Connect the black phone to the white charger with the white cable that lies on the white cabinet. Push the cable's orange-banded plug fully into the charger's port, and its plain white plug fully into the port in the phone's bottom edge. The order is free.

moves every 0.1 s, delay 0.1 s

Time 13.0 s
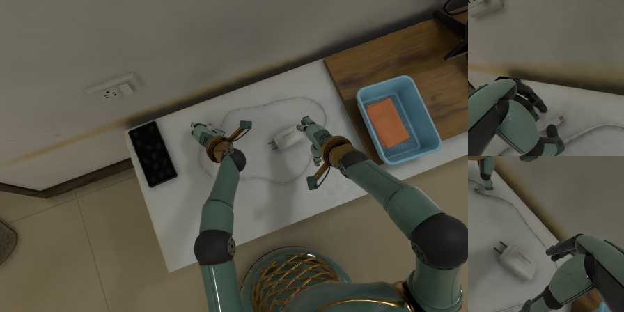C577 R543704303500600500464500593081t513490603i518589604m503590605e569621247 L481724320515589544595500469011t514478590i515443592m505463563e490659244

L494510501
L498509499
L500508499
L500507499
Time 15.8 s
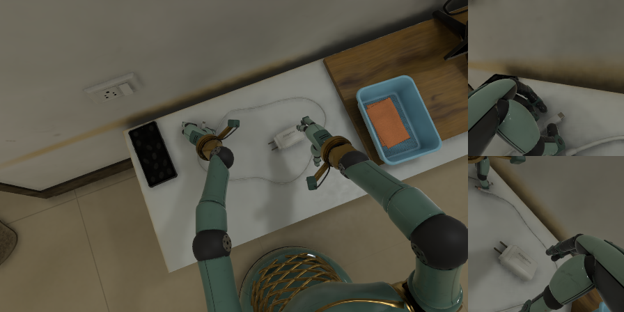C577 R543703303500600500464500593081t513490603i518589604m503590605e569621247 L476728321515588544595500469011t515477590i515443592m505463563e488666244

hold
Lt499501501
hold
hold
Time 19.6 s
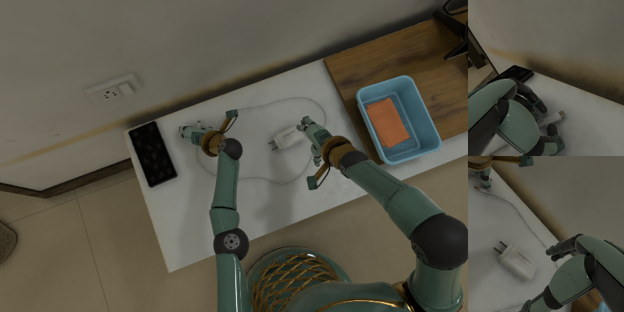C577 R543704303500600500464500593081t513490603i518589604m503590605e569621247 L473729321502588547600500495007t515475590i515447591m505463563e497680244

Li500505500
L500501497t499498500i500505500
Lt499503500
Lt499502500i500501500
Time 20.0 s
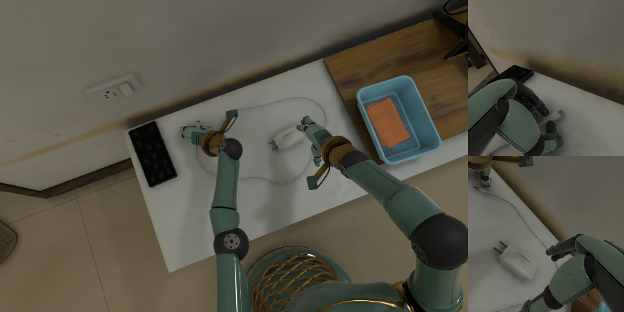C577 R543703303500600500464500593081t513490603i518589604m503590605e569621247 L473729321502588547600501495003t515473590i515451591m505463563e497680244

Lt500498499i501503498m500500499
Lt500492497i501507496m500500497
Lt501489496i502509495
Lm500500497
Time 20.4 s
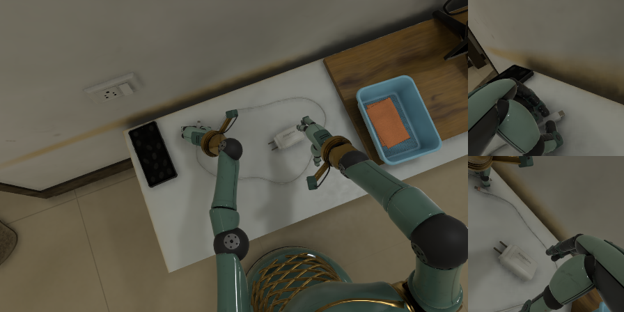C577 R543704303500600500464500593081t513490603i518589604m503590605e569621247 L473729321502588547600500495002t515473589i516453591m505463560e497680244

Lt501489496i502510495m500500497
hold
Li501511494m500500497
hold
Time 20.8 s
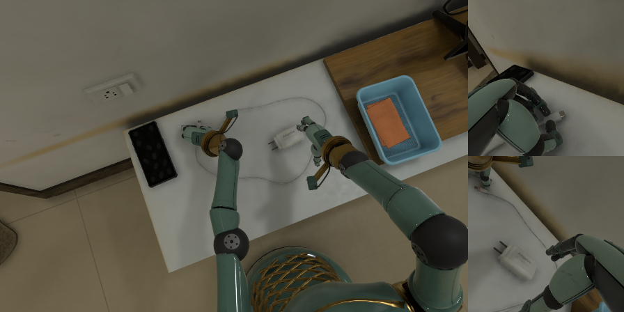C577 R543703303500600500464500593081t513490603i518589604m503590605e569621247 L473729321502588547600500495002t515472590i516453591m505463557e497680244

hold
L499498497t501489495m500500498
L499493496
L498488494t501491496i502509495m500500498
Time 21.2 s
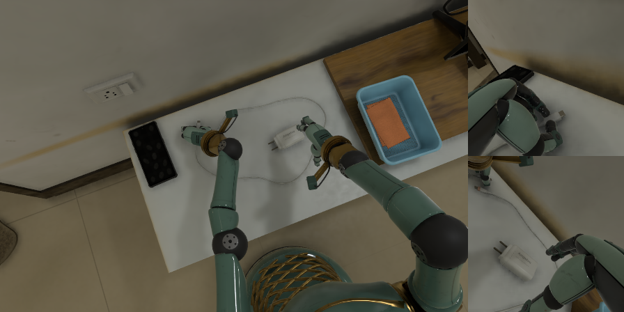C577 R543704303500600500464500593081t513490603i518589604m503590605e569621247 L473728321502589546600500495002t515472590i515453592m505463555e493679244

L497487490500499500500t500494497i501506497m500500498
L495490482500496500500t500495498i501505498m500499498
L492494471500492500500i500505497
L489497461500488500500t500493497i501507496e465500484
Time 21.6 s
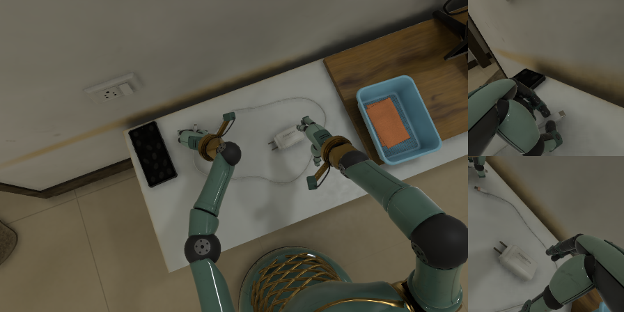C577 R543704303500600500464500593081t513490603i518589604m503590605e569621247 L470723314499588547600501502002t515473590i516453592m505462553e478676241

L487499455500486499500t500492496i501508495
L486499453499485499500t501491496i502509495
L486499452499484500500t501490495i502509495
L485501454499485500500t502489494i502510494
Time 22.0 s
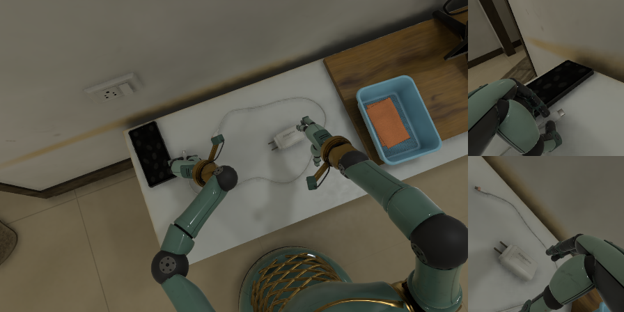C577 R543703303500600500464500593081t513490603i518589604m503590605e569621247 L463723293489588546597500524002t515472591i517454591m505462553e464676232

L483503457499486500500
L483504465499489500500
L484506474498493500500e487498485
L487508483498496500500e492499490
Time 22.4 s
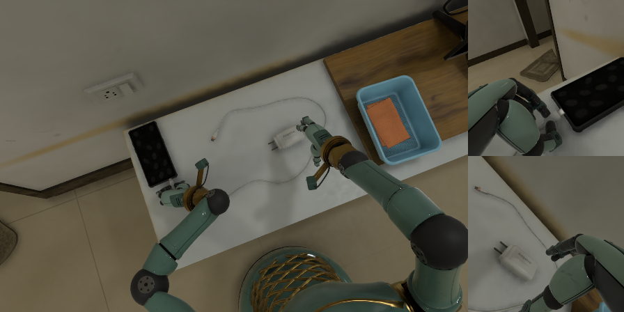C577 R543703303500600500464500593081t513490603i518589604m503590605e569621247 L456724278482588543592500539002t515473591i516454591m505462553e456676223

L493508492499498500500e498502497
L497509497t501491495i501506497
L499508500t501495497i500503499
L500505500
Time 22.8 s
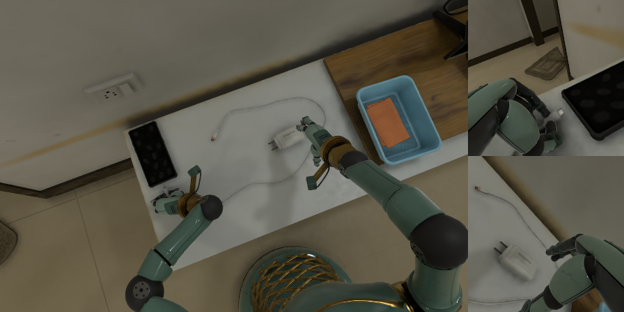C577 R543703303500600500464500593081t513490603i518589604m503590605e569621247 L453728276481589542591501540002t515473591i516454591m505462553e455677222

hold
L501502500t501493497i501505498
Li501506497
Lt501491496i502507496
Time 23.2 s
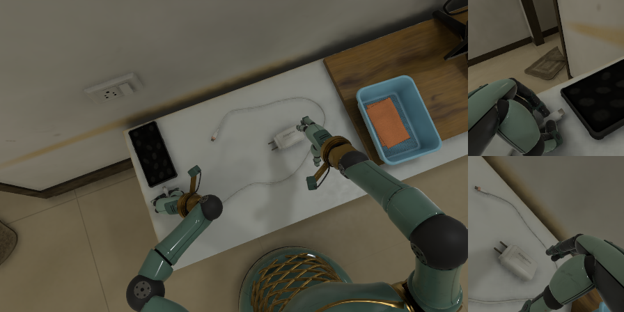C577 R543703303500600500464500593081t513490603i518589604m503590605e569621247 L453728276481589542591501540002t516472590i516453592m505462553e456677222

L501501501t501490495i502509495
L502501504t501488494i502510494
L502502504
hold
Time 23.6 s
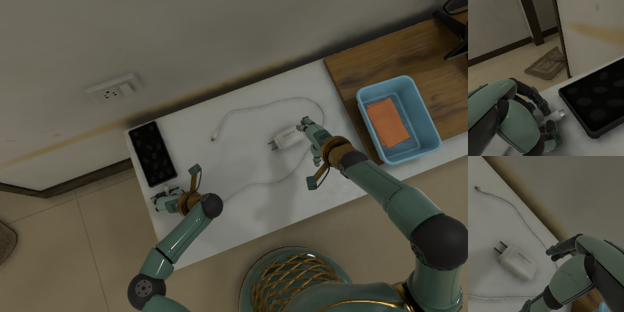C577 R543703303500600500464500593081t513490603i518589604m503590605e569621247 L453728277481589542591501541002t515472590i516453591m505462553e456677223

L502503500
L502504500
hold
hold
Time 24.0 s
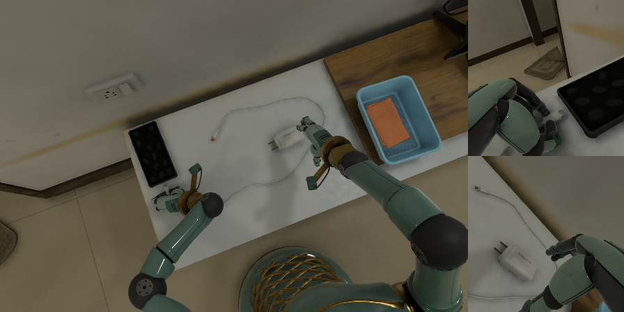C577 R543703303500600500464500593081t513490603i518589604m503590605e569621247 L454729277481589542591501541002t515472590i516453591m505462553e456677223

L501503500500500500500t501492496i501507496
Lt500498499i500502499
Lt500501500i500499500
Lt500503500i500498500
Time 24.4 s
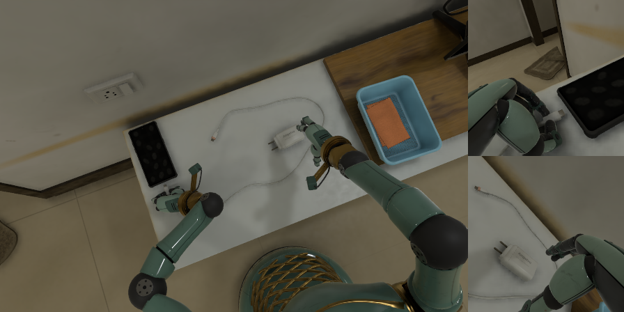C577 R543704303500600500464500593081t513490603i518589604m503590605e569621247 L453729277481588542591501541002t515472589i515452591m505462553e456677223

Lt500504501i500497500
Lt499505501i499496500
hold
Lt499504501i499496501
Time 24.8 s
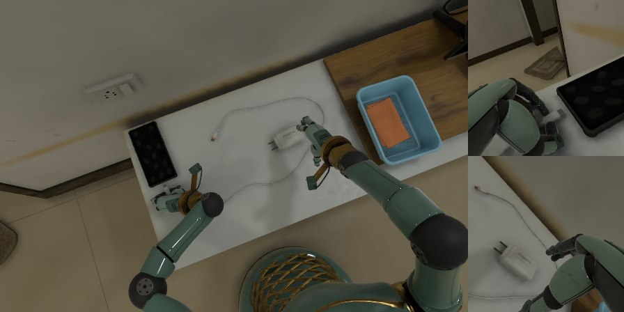C577 R543703303500600500464500593081t513490603i518589604m503590605e569621247 L454729277481588542591501541007t515476589i515449591m505462553e456677223

L501501499t499504501
hold
Lt499503501
L501501500i500497501m500501505
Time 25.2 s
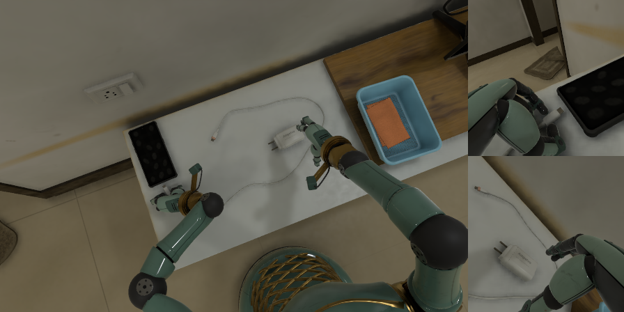C577 R543703303500600500464500593081t513490603i518589604m503590605e569621247 L454729277481588542591501541010t515478590i515447591m505462553e456677223

Lt499500500i500499500m500501510
Lt500496500i501503499m500501507
Lt500493498i501507497m500500501
Lt500492498i501509497
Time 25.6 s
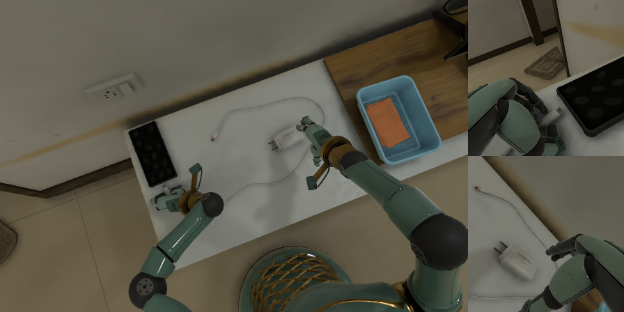C577 R543704303500600500464500593081t513490603i518589604m503590605e569621247 L454729277481589542591501541006t515476589i515449590m506463560e456677223

Lt500493498
Lt500498500i500503500m500500497
Lt500498500
Lt500497499
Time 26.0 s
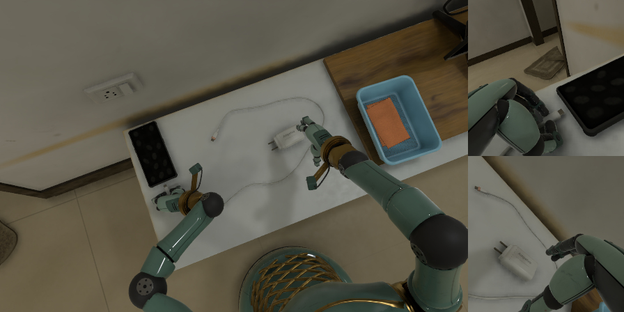C577 R543703303500600500464500593081t513490603i518589604m503590605e569621247 L454729277481589542591501541002t515473589i516452590m506463556e456677223

Lm500500498
Lt500495499i501505499m500500498
Lm500500498
Li501506498m500499498
L500501500500502500500
